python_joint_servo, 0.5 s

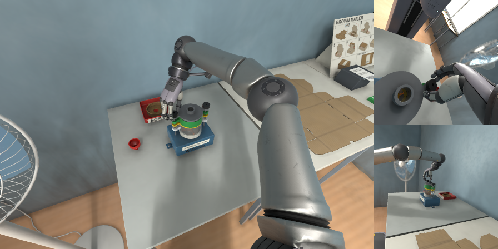R joints 110 33 63 55 -32 -98 -107, 529 -152 173, 1 0 -100, -59 81 0, 33, tips 13 16 105, 20 62 105, 5 62 105, -8 34 55. Torso joints 628. Base. Head -22 48. Camera 124 -32 580, 62 -26 -74, -38 -92 0
arm.servo_j([1.922, 0.569, 1.094, 0.967, -0.554, -1.709, -1.864])
arm.gripper.move(0.033)
arm.move_thumb(0.013, 0.016, 0.105)
arm.move_index(0.020, 0.062, 0.105)
arm.move_middle(0.005, 0.062, 0.105)
arm.move_ring(-0.008, 0.034, 0.055)
torso.move(0.628)
base.move(0.000, 0.000, 0.000)
head.move(-0.390, 0.832)

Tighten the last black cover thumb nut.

arm.servo_j([1.922, 0.563, 1.091, 0.959, -0.556, -1.716, -1.863])
arm.gripper.move(0.022)
arm.move_thumb(0.013, 0.022, 0.105)
arm.move_index(0.019, 0.057, 0.105)
arm.move_middle(0.005, 0.057, 0.105)
head.move(-0.388, 0.832)
